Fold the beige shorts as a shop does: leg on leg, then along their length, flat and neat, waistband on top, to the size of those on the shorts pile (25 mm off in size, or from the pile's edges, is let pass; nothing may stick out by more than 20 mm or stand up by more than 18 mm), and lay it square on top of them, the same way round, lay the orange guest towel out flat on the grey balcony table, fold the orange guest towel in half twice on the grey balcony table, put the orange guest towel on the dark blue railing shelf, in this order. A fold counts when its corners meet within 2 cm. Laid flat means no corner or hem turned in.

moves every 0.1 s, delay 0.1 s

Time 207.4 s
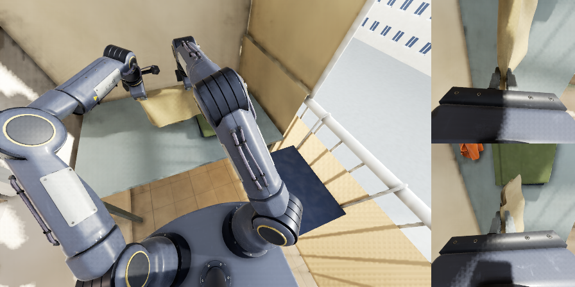C555 R464615414487591539528541413008e499551315 L416616399487591539528541413012e408559296

B557478491
B554479492
B546482494
B538485495
B528489496
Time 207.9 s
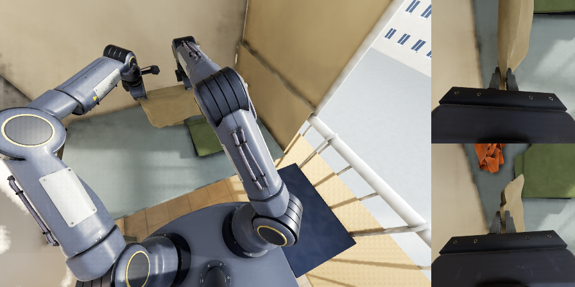C556 R464616413487591538528541413008e499551315 L416616399487591539528541413012e408558296

B518493497
hold
hold
hold
hold
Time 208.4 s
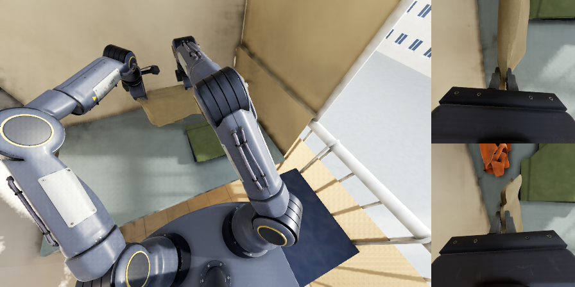C555 R464615413487591539528541413008e499550317 L416615399487591539528541413012e408558299

hold
hold
hold
hold
R501499499
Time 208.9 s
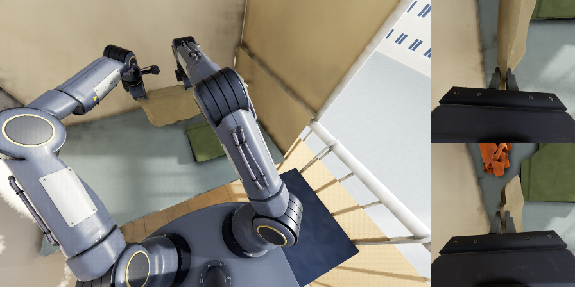C555 R464615414487591539528541413008e499551318 L416616399487591539528541413012e408558299

hold
hold
hold
L501499499
hold
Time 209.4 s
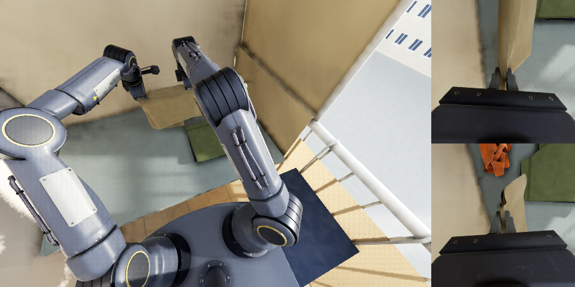C555 R464615414487591539528541413008e499551318 L416616399487591539528541413012e408558299

hold
hold
hold
hold
hold
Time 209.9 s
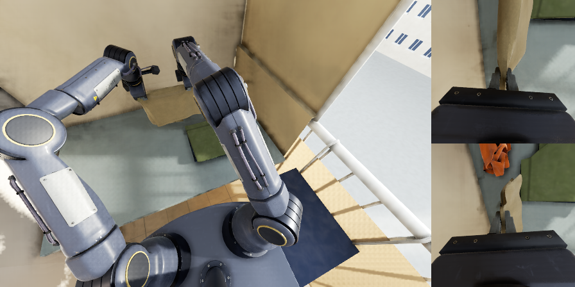C555 R464615414487591539528541413008e499551318 L416616399487591539528541413012e408558299

hold
hold
hold
hold
hold
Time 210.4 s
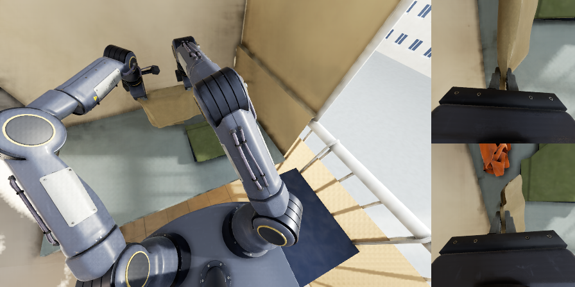C555 R464615414487591539528541413008e499551318 L416616399487591539528541413012e408558299

hold
hold
hold
hold
hold
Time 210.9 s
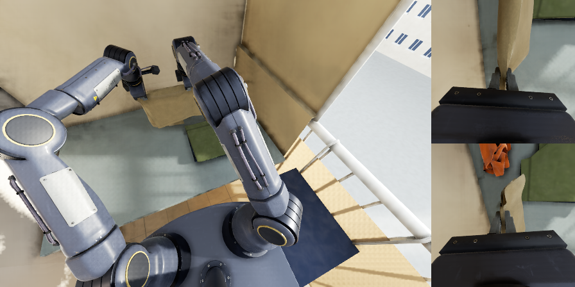C555 R464615414487591539528541413008e499551318 L416616399487591539528541413012e408558299

hold
hold
hold
hold
hold
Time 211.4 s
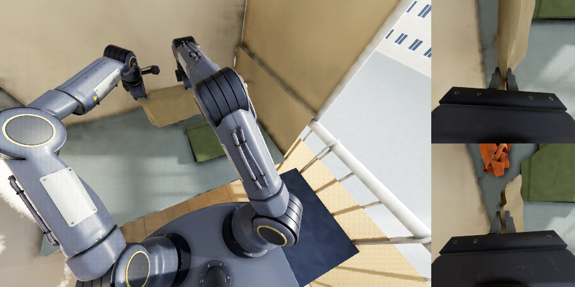C555 R464615414487591539528541413008e499551318 L416616399487591539528541413012e408558299

hold
hold
hold
hold
hold
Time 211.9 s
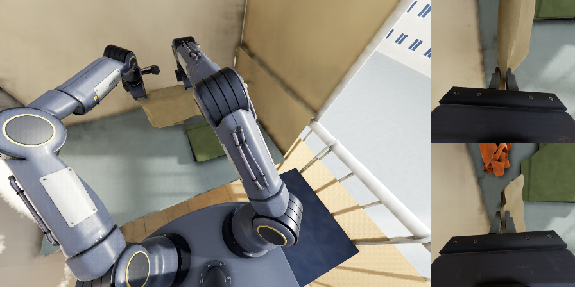C555 R464615414487591539528541413008e499551318 L416616399487591539528541413012e408558299

hold
R504499501 L504499501
R509500503 L508500503
R515500507 L514500506
R519500509 L519500508
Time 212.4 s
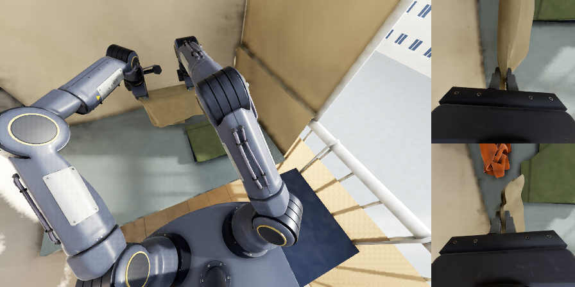C555 R467616415487591539528541413008e500551319 L419616401488591539528541413012e409559300

R525501512 L524501511
R529502514 L529502514
R531502516 L530501515
R531501516 L530501515
R531501515 L531501515
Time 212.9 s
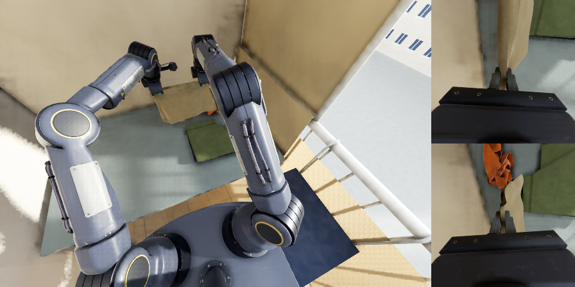C555 R479617422487591539528541413008e506551324 L431617407488591538528540413012e418564308

R531501515 L530501515
R531502516e511509515 L530501515
R530502516e510510515 L530502515
R526501513e510510514 L525501513
R520500509 L519500509
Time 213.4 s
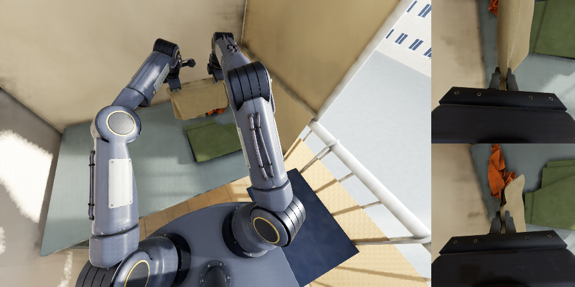C555 R495618432487591539528541413008e514555331 L448618416488591538528540413012e435574318

R514500506 L514500506
R510499504 L509500503
R505499501 L504500500
R501499499
hold
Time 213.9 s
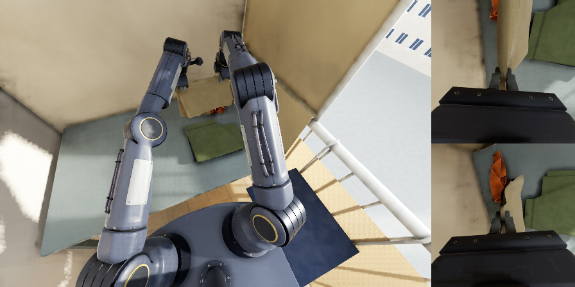C556 R503619435487591539528541413008e517557334 L455619420487591539528541413012e448583322

hold
hold
hold
hold
hold
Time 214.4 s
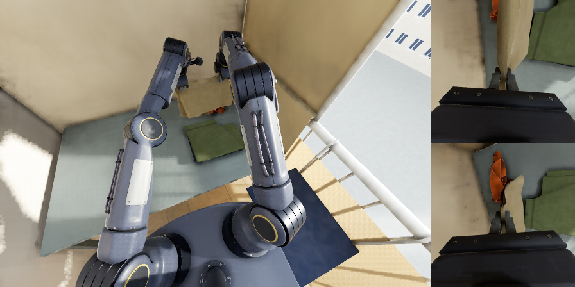C555 R503619435487591539528541413008e517557334 L455619420487591539528541413012e448583322

hold
hold
hold
hold
hold
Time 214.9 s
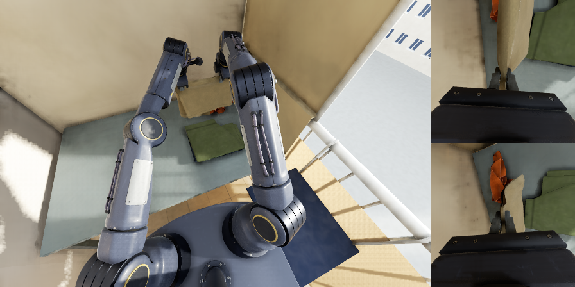C555 R503619435487591539528541413008e517557334 L455619420487591539528541413012e448583322

hold
hold
hold
hold
hold
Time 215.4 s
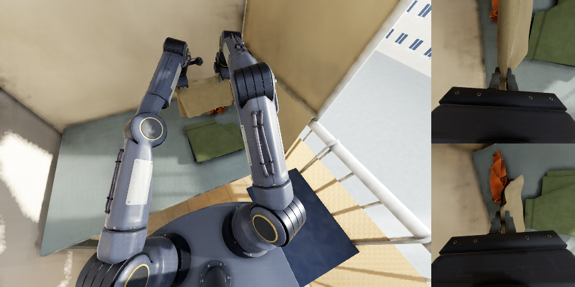C555 R503619435487591539528541413008e517557334 L455619420487591539528541413012e448583322

hold
hold
hold
hold
hold
R500501498 L499502497
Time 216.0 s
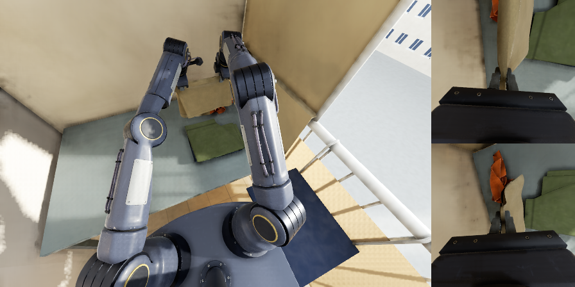C555 R503619435487591539528541413008e517557334 L455619420487591539528541413012e448583322

R500505498 L499505497501500500500
R500510498501500500500 L499510497
R500514497502500500500 L500513496502500500500
R501516495503500501500 L501517494503500501500
R502517493503500501500 L501517492503500501500
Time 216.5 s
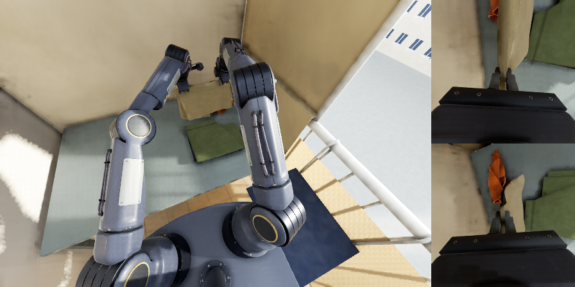C556 R503625435487591540528542414008e517556334 L455625419487590541528543414012e442579321

R503517489504500501500 L503517489504500501500
R504517486505500501500 L504517486505500502500
R505515483505500502500 L504516483505500502500e491482489
R506516481505500502500 L506515481505500501500
R507515481505500501500 L507515480505500501500
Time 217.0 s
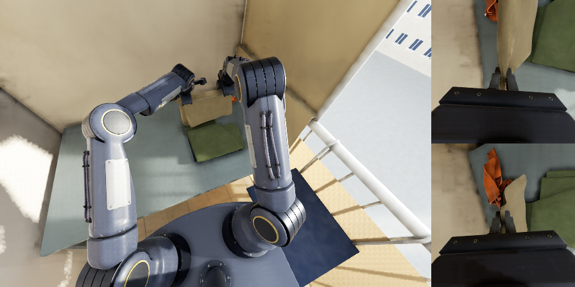C555 R505634429485587547527549417008e520551330 L457634414484587547527550417012e433570316

R506514481505500501500 L506515480504500502500
R506515481505500502500 L505516481504500502500
R506516482504500502500 L505515482505500501500
R506516484504500501500 L505515483505500501500
R506516484505500501500 L505516483505500502500
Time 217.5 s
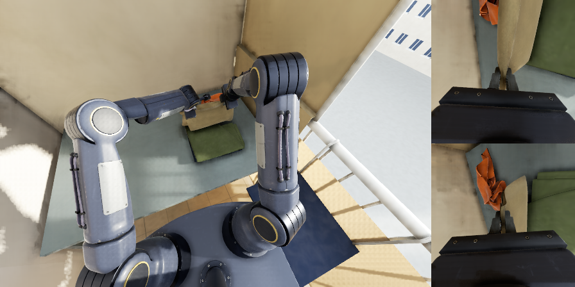C555 R508644419482582555525558422008e527546326 L461643404482581556525558423012e433563311

R506516483505500502500 L505516483505500502500
R506515483505500502500 L505515483505500502500
R506516483505500502500 L505515483505500502500
R506516483505500501500 L505516483505500501500
R506515483505500501500 L505516483505500501500
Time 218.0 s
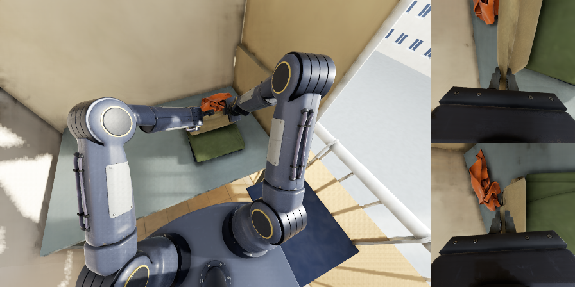C555 R512653411480575562523566428008e540547327 L464653395480575563523566429012e439559309

R505514484505500502500e531512509 L505515483505500502500e519499499
R506515484505500502500 L505515483505500502500
R506516483506500502500 L505515482505500502500
R505515483506500502500 L504515483505499502500
R505514483505500502500 L505515483505499502500
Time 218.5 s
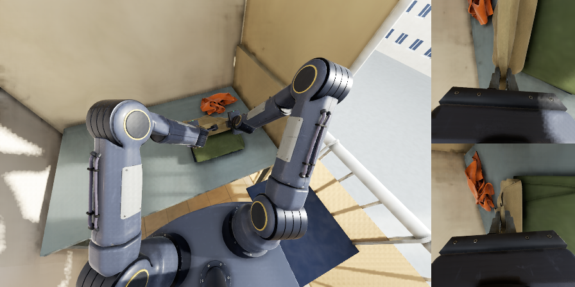C555 R515662402477568569521573435008e554553332 L467662386478568570521573435012e448559309

R505515482505500502500 L505515482505500502500
R505515482506500502500 L505514482506500501500
R506514482506500502500 L505514482506500501500
R506514482506500502500e515522511 L506514482506500502500
R506513482505500502500e514523510 L506513481505500502500
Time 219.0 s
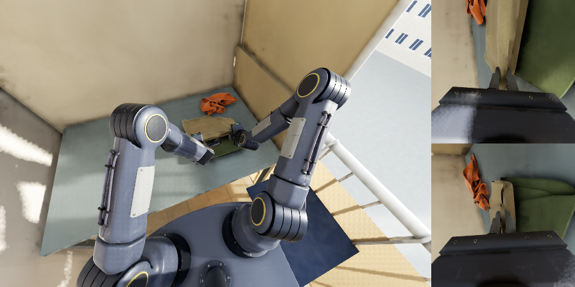C555 R518670393475560576519580443008e562562337 L470670377476560576519580443012e455564311

R506512482505500501500e512522510 L506512480505500502500
R505509483504500501500 L505510483504500501500
R504507485503500501500 L504508485503500501500
R503505489503500501500 L503505489502500501500
R502503492 L502503492
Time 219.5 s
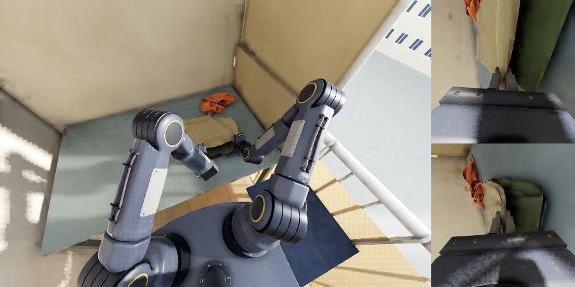C555 R521676384474554580517584449008e568572341 L473676369474554580516584449012e463570313

R501501496
hold
L499499498
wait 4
R499499499
hold
hold
R500499497 L500499498
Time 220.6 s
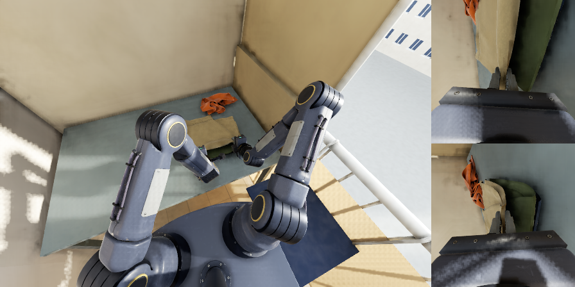C555 R521677383474553580516585449008e569575342 L473677368474553581516585449012e464571313

R500499496501500500500 L500499496501500500500
R501499494 L501499494
R502499493 L502499493
R503499491501500500500 L502500491501500500500
R503500490 L502500490
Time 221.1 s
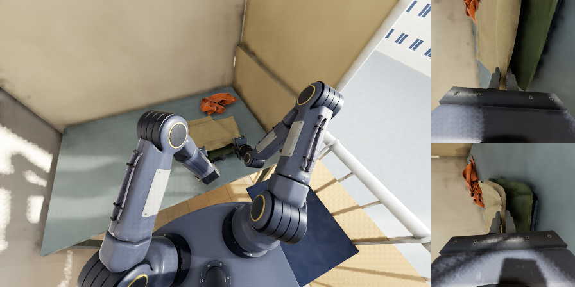C555 R521677381473553581516585450008e570575342 L474676366474553581516585450012e465571313

R502501491502500501500 L503501490502500501500
R502501491503500501500 L502501491
R502502492 L502502492502500500500
R501502494502500500500 L501503494502500500500
R501502496 L501503495
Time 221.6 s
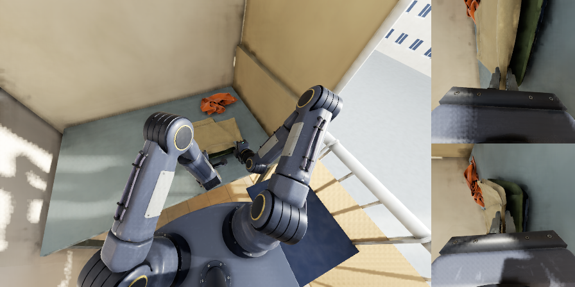C555 R523678377473550582515587453008e572579343 L475677362474550582516587453012e468573313

R501502496501500501500 L500502496501500501500
L500501497
hold
hold
R499498500500500499512 L499499499499500499514
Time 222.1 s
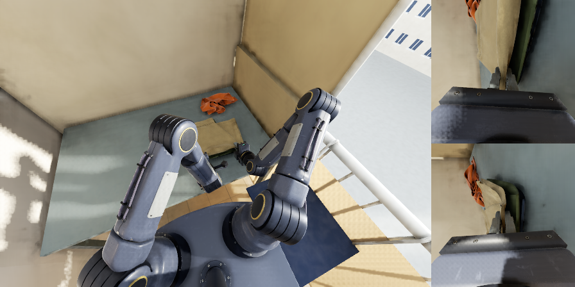C555 R523679376472548583515588454008e573581344 L476678361473548584515588454012e470575313

R499496501500500499522 L499497500500500499518
R499495501 L499496500500500500500
R499496501 L499496500
R499497500
hold
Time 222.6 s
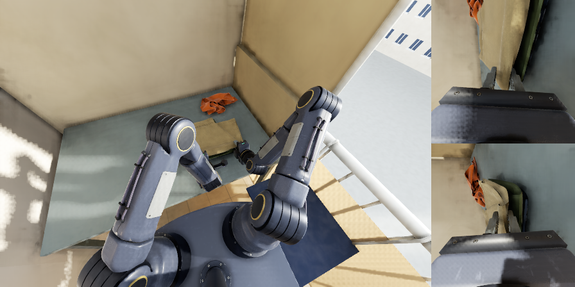C555 R523677377473549583515587454026e572580344 L475677362473548584515588454029e469573313

R500500497 L500501497
R501500495 L501501495
R502500492 L502501491
R503499489 L503501488499500500503
R503499487500500500503 L504501486
